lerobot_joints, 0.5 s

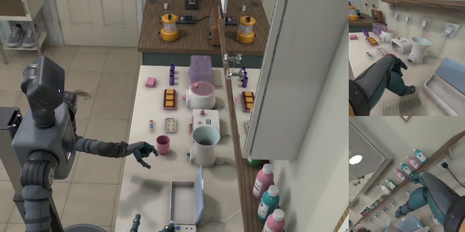R joints 1 43 37 102 113 -52 27, 452 -336 397, 42 91 2, 88 -41 23, 96, tips 15 -12 123, 21 106 124, 4 106 125, -13 107 122, -28 104 102. L joints -12 12 -31 132 -46 -77 109, 409 140 130, 70 -23 -67, -41 -90 -11, 37, tips 15 -11 124, 15 -82 125, 6 -43 74, -10 -41 66, -22 -39 59. Torso joints 734. Camera 508 -946 1396, 0 74 -68, 100 2 2
{"right_j1.pos": 0.9, "right_j2.pos": 42.9, "right_j3.pos": 37.3, "right_j4.pos": 101.5, "right_j5.pos": 112.9, "right_j6.pos": -52.3, "right_j7.pos": 27.1, "right_grip.pos": 100, "right_thumb_x.pos": 14.9, "right_thumb_y.pos": -12.0, "right_thumb_z.pos": 123.1, "right_index_x.pos": 21.1, "right_index_y.pos": 105.6, "right_index_z.pos": 124.2, "right_middle_x.pos": 3.9, "right_middle_y.pos": 106.3, "right_middle_z.pos": 125.3, "right_ring_x.pos": -12.6, "right_ring_y.pos": 106.7, "right_ring_z.pos": 121.6, "right_little_x.pos": -28.1, "right_little_y.pos": 104.4, "right_little_z.pos": 102.2, "left_j1.pos": -12.3, "left_j2.pos": 12.3, "left_j3.pos": -30.9, "left_j4.pos": 131.6, "left_j5.pos": -46.1, "left_j6.pos": -77.1, "left_j7.pos": 108.6, "left_grip.pos": 38, "left_thumb_x.pos": 15.0, "left_thumb_y.pos": -11.3, "left_thumb_z.pos": 124.5, "left_index_x.pos": 15.2, "left_index_y.pos": -82.3, "left_index_z.pos": 125.3, "left_middle_x.pos": 5.9, "left_middle_y.pos": -43.4, "left_middle_z.pos": 74.3, "left_ring_x.pos": -9.7, "left_ring_y.pos": -40.6, "left_ring_z.pos": 66.3, "left_little_x.pos": -21.7, "left_little_y.pos": -39.2, "left_little_z.pos": 59.3, "t1.pos": 734.3}

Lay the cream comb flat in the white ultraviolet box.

{"right_j1.pos": 0.9, "right_j2.pos": 42.8, "right_j3.pos": 37.3, "right_j4.pos": 101.6, "right_j5.pos": 112.8, "right_j6.pos": -52.3, "right_j7.pos": 26.9, "right_grip.pos": 100, "right_thumb_x.pos": 14.9, "right_thumb_y.pos": -12.0, "right_thumb_z.pos": 123.1, "right_index_x.pos": 21.1, "right_index_y.pos": 105.6, "right_index_z.pos": 124.3, "right_middle_x.pos": 3.9, "right_middle_y.pos": 106.3, "right_middle_z.pos": 125.3, "right_ring_x.pos": -12.6, "right_ring_y.pos": 106.7, "right_ring_z.pos": 121.6, "right_little_x.pos": -28.1, "right_little_y.pos": 104.4, "right_little_z.pos": 102.2, "left_j1.pos": -10.1, "left_j2.pos": 12.5, "left_j3.pos": -45.6, "left_j4.pos": 125.1, "left_j5.pos": -60.9, "left_j6.pos": -86.1, "left_j7.pos": 115.0, "left_grip.pos": 39, "left_thumb_x.pos": 15.2, "left_thumb_y.pos": -10.9, "left_thumb_z.pos": 124.4, "left_index_x.pos": 15.4, "left_index_y.pos": -82.6, "left_index_z.pos": 125.3, "left_middle_x.pos": 5.9, "left_middle_y.pos": -43.4, "left_middle_z.pos": 73.7, "left_ring_x.pos": -9.7, "left_ring_y.pos": -40.6, "left_ring_z.pos": 66.5, "left_little_x.pos": -21.5, "left_little_y.pos": -39.1, "left_little_z.pos": 59.1, "t1.pos": 735.2}
